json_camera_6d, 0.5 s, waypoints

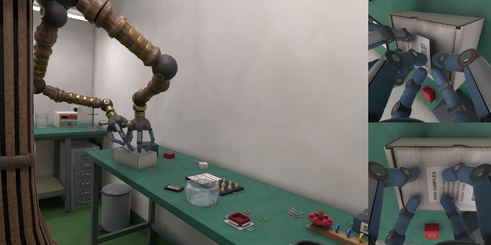R -251 147 1535, -2 99 13, -9 -13 99, 58, tips 0 -39 179, 39 2 179, 3 39 179, -38 0 179. L -345 113 1609, 51 79 -34, -86 49 -14, 19, tips 0 19 178, 19 0 179, 0 -19 179, -19 0 179. Base. Camera 1270, 6 -99 -12
{"right": {"position": [-0.251, 0.147, 1.535], "rotation": [-0.996, -0.004, -0.092, -0.091, -0.128, 0.988], "gripper": 0.058, "thumb": [0.000, -0.039, 0.179], "index": [0.039, 0.002, 0.179], "middle": [0.003, 0.039, 0.179], "ring": [-0.038, 0.000, 0.179]}, "left": {"position": [-0.345, 0.113, 1.609], "rotation": [-0.054, -0.362, -0.930, -0.857, 0.495, -0.143], "gripper": 0.019, "thumb": [0.000, 0.019, 0.178], "index": [0.019, 0.000, 0.179], "middle": [0.000, -0.019, 0.179], "ring": [-0.019, 0.000, 0.179]}, "base": [0.000, 0.000, 0.000]}

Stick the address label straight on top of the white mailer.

{"right": {"position": [-0.250, 0.157, 1.535], "rotation": [-0.996, 0.010, -0.090, -0.091, -0.107, 0.990], "gripper": 0.069, "thumb": [0.000, -0.039, 0.179], "index": [0.045, -0.003, 0.182], "middle": [-0.004, 0.050, 0.183], "ring": [-0.038, 0.000, 0.179]}, "left": {"position": [-0.344, 0.113, 1.611], "rotation": [-0.054, -0.363, -0.930, -0.857, 0.494, -0.143], "gripper": 0.019, "thumb": [0.000, 0.019, 0.178], "index": [0.019, 0.000, 0.179], "middle": [0.000, -0.020, 0.179], "ring": [-0.020, 0.000, 0.178]}, "base": [0.000, 0.000, 0.000]}
